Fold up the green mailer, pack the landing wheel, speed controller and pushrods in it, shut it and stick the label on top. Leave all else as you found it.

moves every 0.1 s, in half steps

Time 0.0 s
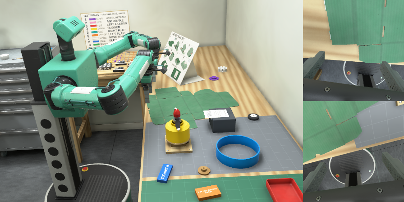C525 R479659606501600500490500401110e448617518 L487668694499600500490500401110e451626778

R498498500 L498498500
R498494500 L498492500
R498480498e500484500 L498480500e502482498
R498464498e500468500 L498464498e502466498
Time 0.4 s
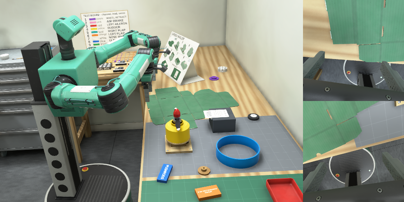C525 R480655606500600500490500401110e448615518 L488665694499600500490500401110e451624778

R496452500e502460502 L496452498e504460496
R496452500e502460502 L496452500e504460498
R498454500e502458500 L498454500e502458498
R498456498e500458500 L498454500e502458498
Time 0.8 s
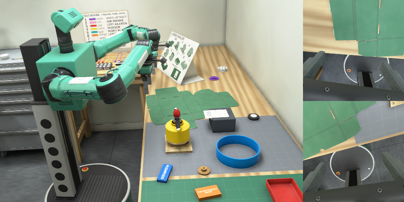C525 R479645606500600500490500401110e448605519 L487655694499600500490500401110e451614778

R498460498e500462500 L498460498e502460498
R498474500e502470500 L498474498e502468498
R498490500 L498488500
L498498500
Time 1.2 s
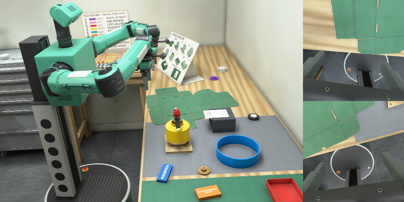C525 R479641606501600500490500401110e448598518 L487650694499600500490500401110e451607778

hold
hold
hold
hold
Re494472502
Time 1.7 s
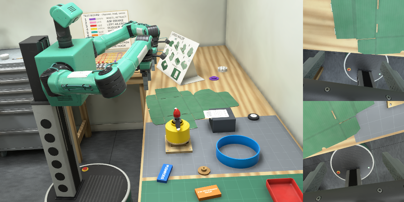C525 R479641606501600500490500401110e448599518 L487650694499600500490500401110e451608778

Re486448501
Re482442501
Re481442507
R498496500e483444509
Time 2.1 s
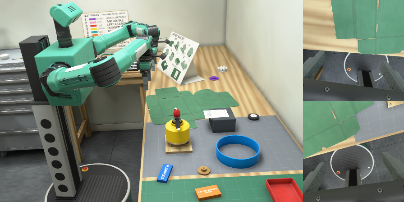C525 R479641606501600500490500401110e444586519 L487650694499600500490500401110e451608778

Re487460507
hold
hold
hold
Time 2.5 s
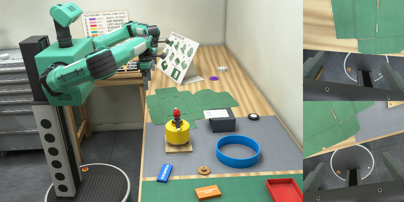C525 R480641606501600500490500401110e442581520 L487650694499600500490500401110e451608778

B500497504
B499486517
B499472534
B499460549
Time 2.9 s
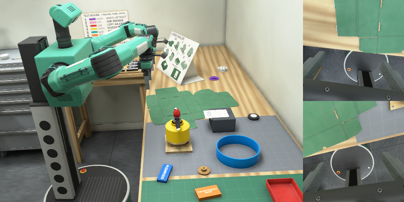C525 R481641607500600500495500400110e448581518 L484651696499600499495499400110e443608777

B498454556
B498454556
B499460548
B499473534
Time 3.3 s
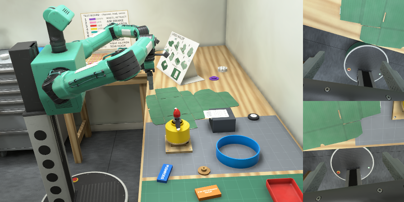C525 R483641606501600501512501401110e465581515 L471650694499600500512500401110e418608769

B500489515
hold
hold
hold
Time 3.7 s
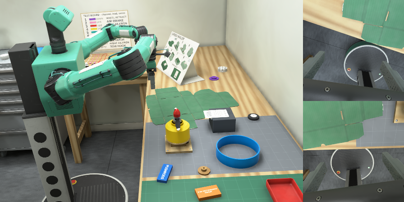C525 R484641608500600500514500401110e468581515 L470651695499600499514499401110e414608768

hold
hold
hold
hold
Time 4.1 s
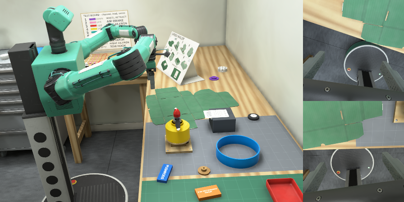C525 R484641607500600500514500401110e468581515 L470650694499600499514500401110e414608768

hold
R537520493500500500483 L536512505500500500483
R575542486500500500465 L574528509500500500465
R592552481 L591536511
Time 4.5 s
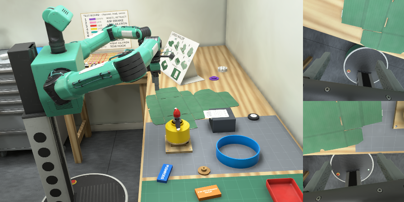C525 R492645606500600500514500401079e470585515 L478653696499600499514499401079e418609766

R592550483500500500479e515530509 L589534511500500498479
R585548484 L583532510
R583546484500500498482 L583530512502500498482e547506467
R586546482 L585532512
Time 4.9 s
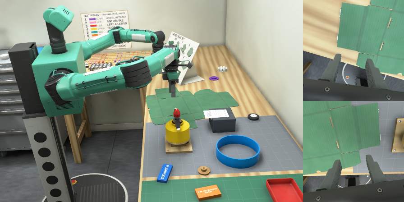C525 R512656603500600500514500401040e473592517 L498662699499600499514500401039e428612760

R590548483 L587532510
R589548485 L587534512
R587546484e521530538 L585532512
R581544486 L579528512
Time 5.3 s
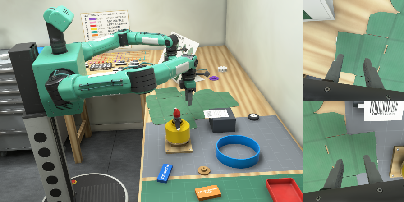C525 R533668599499600500514500401040e478600523 L517670701498600500514500401040e438615751

R571538487 L570524509
R547524491 L548518506
R520510495 L524506502
R504500500
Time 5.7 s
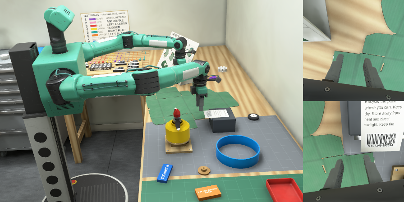C525 R544674597500600500514500401040e480605529 L529674703499600500514500401040e444617744

L498496500
L498498500500500498500
hold
hold
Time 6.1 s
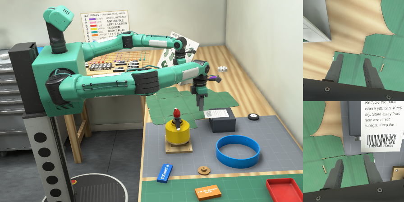C525 R544674597500600500514500401040e480605529 L529674703500600500514500401040e444617744

hold
R496496498 L496496498
hold
R496496498
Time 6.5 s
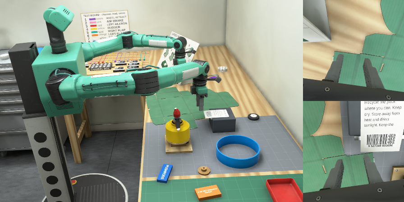C525 R544674597500600500514500401040e480605529 L529674703500600500514500401040e444617744

L496498500
hold
hold
R498514506500500500460 L498518494500500500460
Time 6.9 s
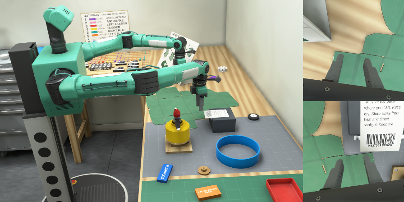C525 R544674597500600500514500401040e480604528 L528674703500600500514500401040e444617744

R497530512500500502500 L499542488e507516490
R503546510 L507554492
R512554505 L512554499
R508558501 L508558499
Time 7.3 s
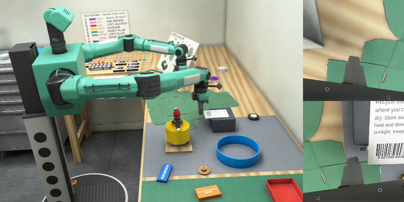C525 R545685599499600500514500401000e482610532 L530687702500600500514500401000e446622742

R500556500 L502556498
R498544500 L498544498
R496530504 L498530496
R495518510 L499516488
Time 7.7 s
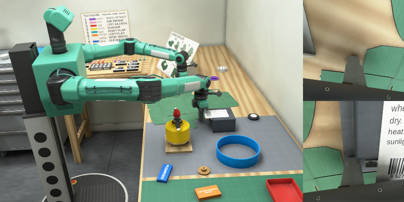C525 R545694600499600500514500401000e482616534 L531696701500600500514500401000e446627741

R495508516 L499506482
R495502516 L501502480
R497500514 L501502482e511498485
R497492510 L501494488
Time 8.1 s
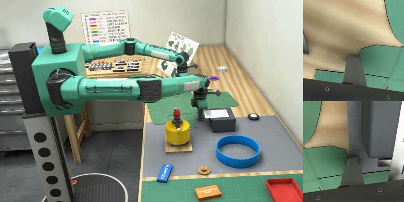C525 R545694602500600500514500401000e483616536 L531696698500600501515501401000e448627739

R498482506500500500500 L499484490
R495470510 L499470488
R495462514 L499462484
R495460520 L500460478
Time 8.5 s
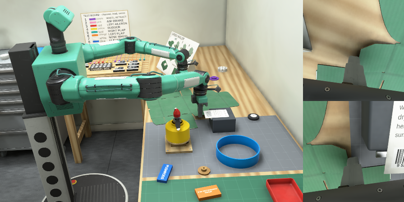C525 R545688603500600499514499401000e483614536 L531690697500600501515501401000e448625739

R495466520e503482518 L500464478
R498482500e500488504 L496482500
R500504476e497504486 L494504522
R502530472e497520486 L494528526
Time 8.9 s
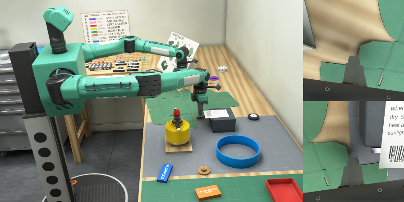C525 R545687601500600499514500401000e483611535 L531689699500600500514500401000e447623740

R499544486e500530498 L497544512
R498538496 L498540504
R498524500 L498524500
R496510500 L498510500
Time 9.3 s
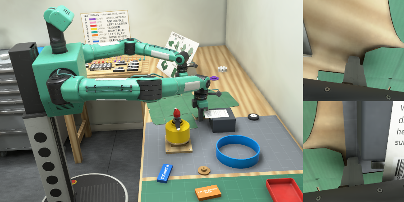C525 R545694601500600500514500401000e483615535 L531696700500600500514500401000e447627740

hold
hold
R498500506 L498500494
R497498512 L499498488
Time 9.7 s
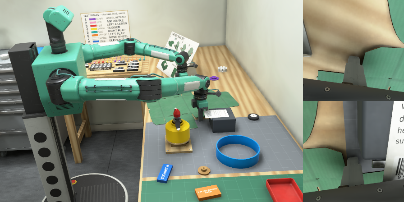C525 R545694601500600500514500401000e483615535 L531696699500600500514500401000e447627740

R497496514500498500500
R497492510
R497480508
R497470512
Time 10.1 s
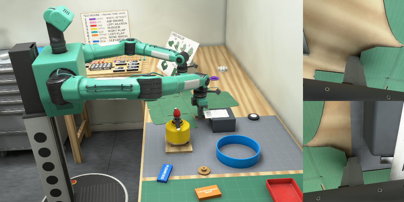C525 R545692604500600499515499401000e483615537 L531696699500600500514500401000e447627739

R495462518
R494460526
R493464536
R491470545
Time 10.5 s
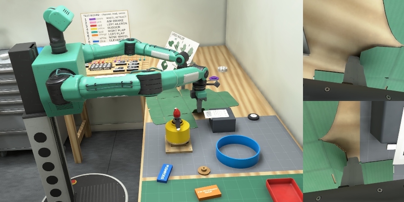C525 R544684609500600499515499401000e483611540 L531696699500600500515501401000e447627739

R490484557506500500500
R487500565512500501500
R489512561514502501500
R490522557514502503500
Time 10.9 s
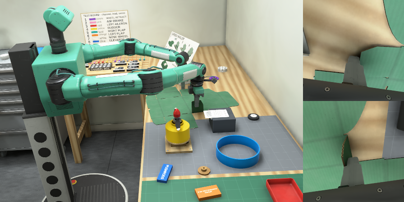C525 R542684623499600507514507401000e484612546 L531696699500600500514500401000e447627739

R488538549514500503500
R491544537510500501500 L500498496
R495532520506500500500 L500496494
R497520510 L499492492
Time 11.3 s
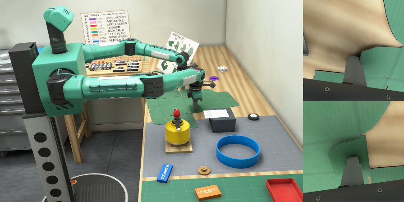C525 R541692630497599513514514402000e485619550 L531696698500600500514500401000e448627739

R498512504 L499480488
R496510502 L499468486
R496512502 L501464480
L502464472e513482483
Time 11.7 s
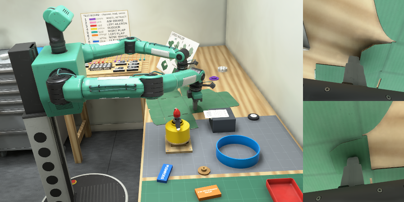C525 R541693630498599513514514402000e485620551 L531689696500600500515500401000e448625738

L505466462e514482479
L506472452498500500500e516488475
L506486442494500500500
L509502436488500499500
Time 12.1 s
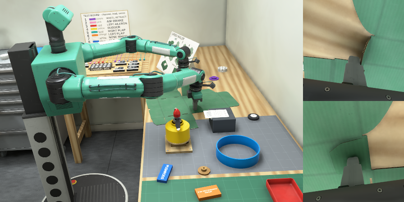C525 R541693630498599514514514402000e485619551 L533684685500600497515497401000e451622734

L509512438486500497500
L508522440486500497500
L506536448488500499500
L505542462490500499500
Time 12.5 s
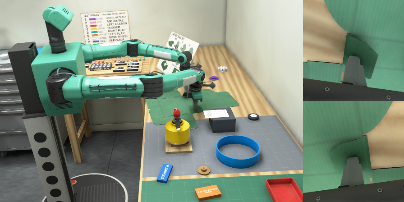C525 R541693630498599514514514402000e485619551 L534690673502599488515487402000e454627729

L502534478
L501520490e507504488
L500514494e505502490
L500510496
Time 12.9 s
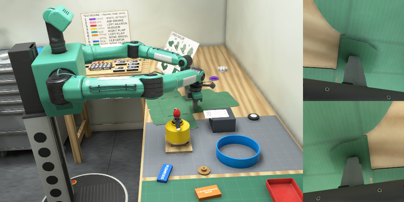C525 R541693630498599514514514402000e485620551 L535694671502599486515486402000e455629727

L500510498
hold
hold
R496506502 L500506498
R496484498 L498482502
